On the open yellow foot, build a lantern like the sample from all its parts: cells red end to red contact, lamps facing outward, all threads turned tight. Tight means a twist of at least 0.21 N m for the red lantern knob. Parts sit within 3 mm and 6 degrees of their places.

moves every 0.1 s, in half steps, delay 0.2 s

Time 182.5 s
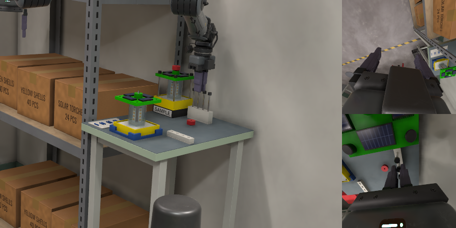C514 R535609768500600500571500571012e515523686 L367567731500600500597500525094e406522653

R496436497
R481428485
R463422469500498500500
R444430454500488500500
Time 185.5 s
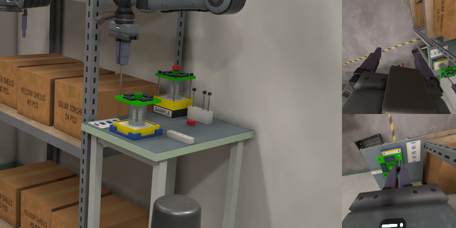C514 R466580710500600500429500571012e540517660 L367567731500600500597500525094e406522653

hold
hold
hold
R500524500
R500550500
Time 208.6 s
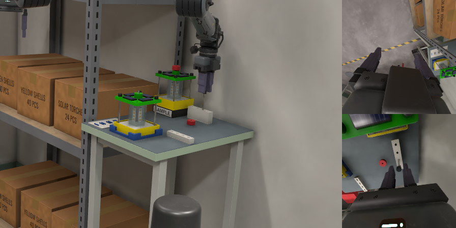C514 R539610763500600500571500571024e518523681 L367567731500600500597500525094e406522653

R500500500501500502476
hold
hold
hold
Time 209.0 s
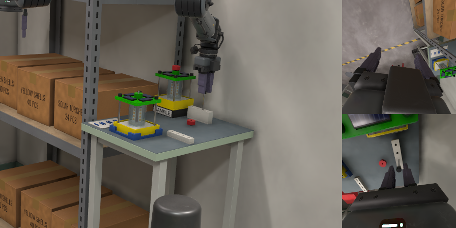C514 R539610764500600501571500571024e518523681 L367567731500600500597500525094e406522653

hold
hold
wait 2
R500476500
R500452500
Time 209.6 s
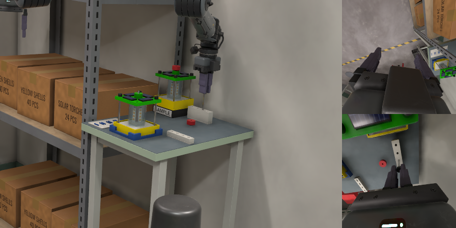C514 R539610764500600501571500571012e518523681 L367567731500600500597500525094e406522653

R499442498
R496440495
R481434478
R464432457
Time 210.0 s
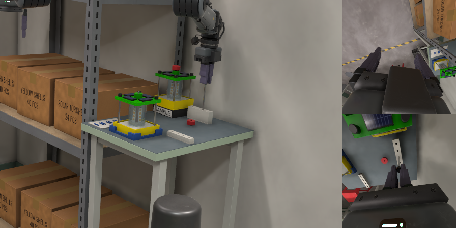C514 R539599763500600501571499571012e516523678 L367567731500600500597500525094e406522653

R451440439
R443452432
R438460426
R435466425498496501500
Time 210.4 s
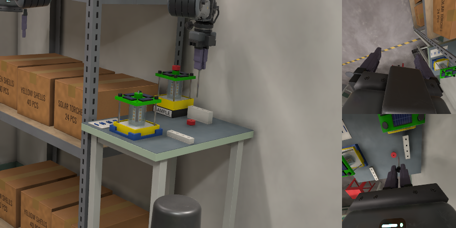C514 R531585753500600501571499571012e513522667 L367567731500600500597500525094e406522653

R434472423498476501500e508474421
R437476424500452500500e513472425
R438480428500430500500
R443484432498414501500
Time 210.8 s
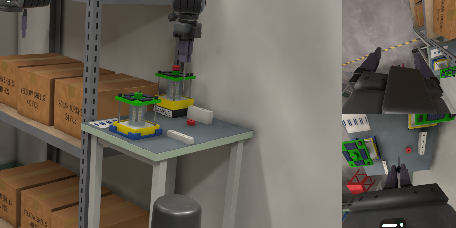C514 R516578736500600501561499579012e514517648 L367567731500600500597500525094e406522653

R449488440498410501500
R452490446498410501500
R455492448498408501500
R459496451501408502500
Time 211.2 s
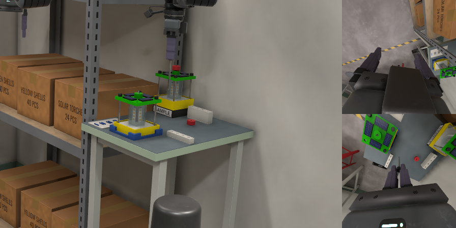C514 R504574722500600500502500600012e522511635 L367567731500600500597500525094e406522653

R461498456501410502500
R464498457498410501500e533494504
R465500459498410501500e527498509
R466502461498410501500e530500517
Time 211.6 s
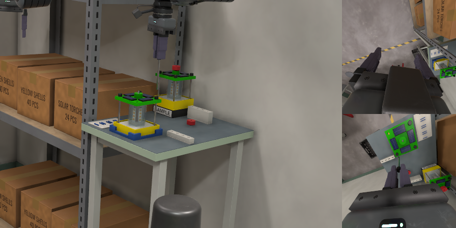C514 R495573711500600500437499578012e533507632 L367567731500600500597500525094e406522653

R469504464500410500500e529504524
R470506466500410500500e524508526
R474508468498412501500e519508526
R475510470498412501500e515510531
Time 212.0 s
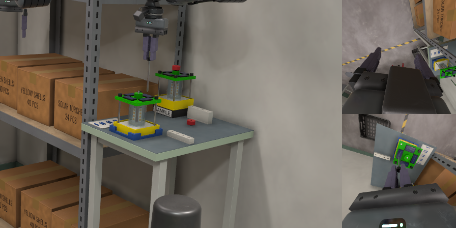C514 R488573703500600500402500519012e542507637 L367567731500600500597500525094e406522653

R479514475500412500500
R483518479500416500500
R489520486498434501500
R494522492498456501500
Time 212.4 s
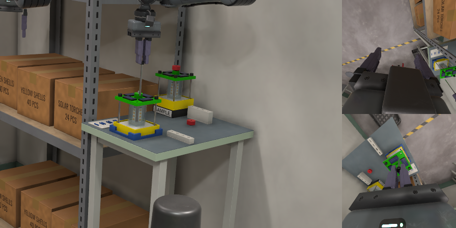C514 R483576697500600500412500452012e547510645 L367567731500600500597500525094e406522653

R499514498500478500500
R501504502
hold
hold
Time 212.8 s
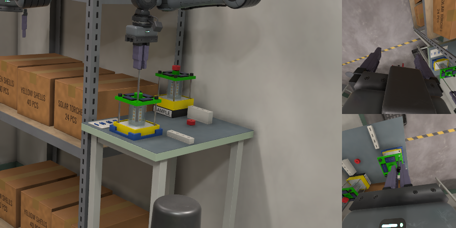C514 R482579695500600500430500429012e551511655 L367567731500600500597500525094e406522653

hold
hold
hold
R498498501
hold
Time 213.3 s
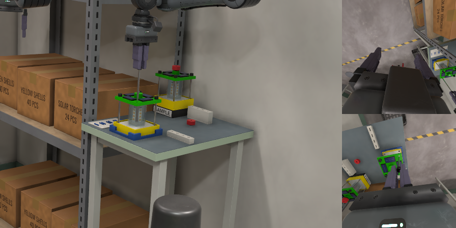C514 R482579695500600499429500429012e551511655 L367567731500600500597500525094e406522653

hold
hold
hold
R500502500
R500506500
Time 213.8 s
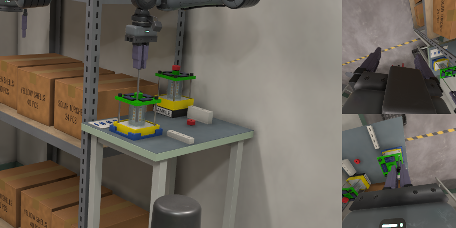C514 R481579695500600499429500430012e551512654 L367567731500600500597500525094e406522653

R500510500
R500512500
R503508501
hold
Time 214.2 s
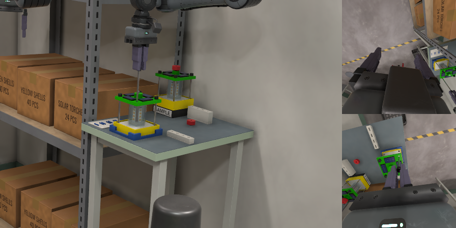C514 R481581695500600499429500430012e552512657 L367567731500600500597500525094e406522653

R500500500
hold
R498504501
R497524499
R497548499
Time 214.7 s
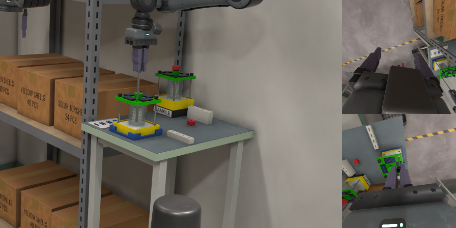C514 R482582695500600499429500430012e554512660 L367567731500600500597500525094e406522653

R503566501
R504574500
R502566499
R500550500
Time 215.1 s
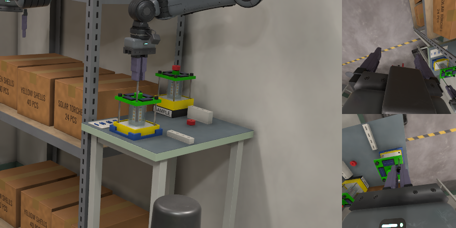C514 R481591695501600500429500429012e560510678 L367567731500600500597500525094e406522653

R502534499
R503522501
hold
R500502500
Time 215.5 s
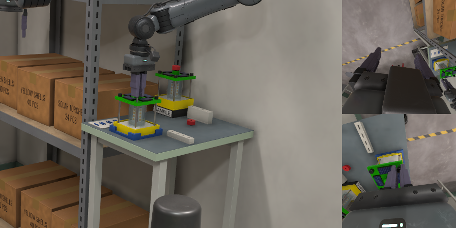C514 R482603695500600499429500430012e561510687 L367567731500600500597500525094e406522653

R500500500
hold
hold
R500506500
R500510500500500500510
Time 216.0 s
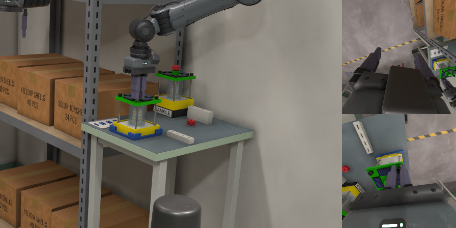C514 R482604695500600499429500430012e560510688 L367567731500600500597500525094e406522653

R500506500500498500506
hold
R500500500
hold
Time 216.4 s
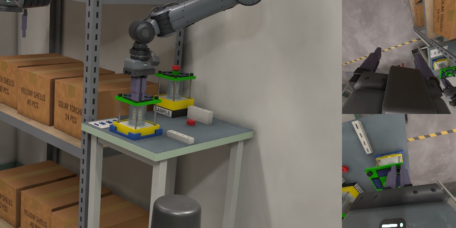C514 R482605695500600499430499429012e560510688 L367567731500600500597500525094e406522653

hold
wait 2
R502474504500498500500
R510450511500494500528
R527452529500488500500e520488490
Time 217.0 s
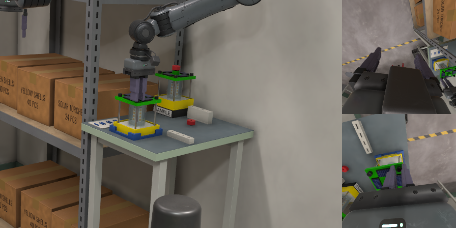C514 R482605695500600499430499429018e560510688 L367567731500600500597500525094e406522653

R543466548499484498500e521486503
R555490563499482498500
R562512568500482500500
R562526570500484500500
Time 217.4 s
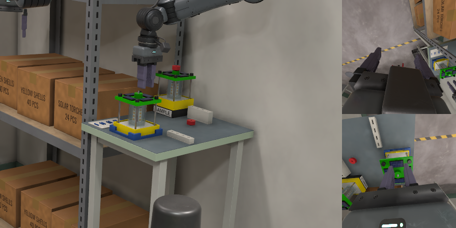C514 R489595703500600499437500422035e564507687 L367567731500600500597500525094e406522653

R562534570500484500500
R559540567500484500500
R558542565500484500500
R557544563500484500500
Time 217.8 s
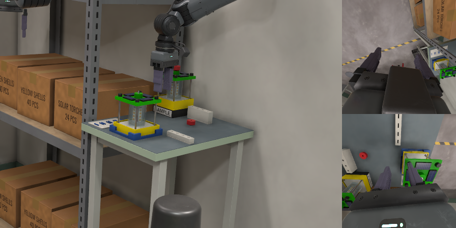C514 R503602719500600499448499415046e570502694 L367567731500600500597500525094e406522653

R555548564503484501500
R556550562503484501500
R555552560500486500500
R551554560500486500500
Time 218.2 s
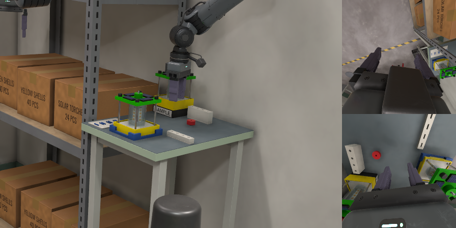C514 R515612733500600500459500409046e570499700 L367567731500600500597500525094e406522653

R547554555500484500500
R538546542500484500500
R525534528502488499500
R512518512502494499500
